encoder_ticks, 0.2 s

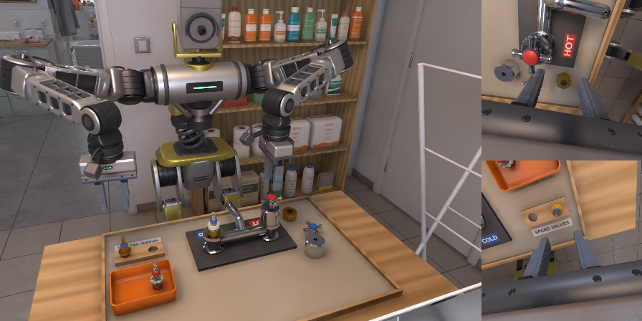R joints 122 59 -124 105 -76 81 -135, 429 -301 995, 0 0 -100, -10 -100 0, 36. L joints 115 25 -115 97 -69 75 150, 445 87 997, 0 0 -100, -100 7 0, 51. Torso joints 413. Base. Camera 1138 -274 1437, -84 33 -44, 35 94 2
3436,2717,637,3238,1184,2966,515,36,3353,2328,742,3146,1268,2898,3758,51,413,0,0,2048

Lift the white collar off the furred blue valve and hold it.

3436,2717,637,3238,1185,2967,515,36,3331,2227,766,3048,1288,2910,3766,51,413,0,0,2048
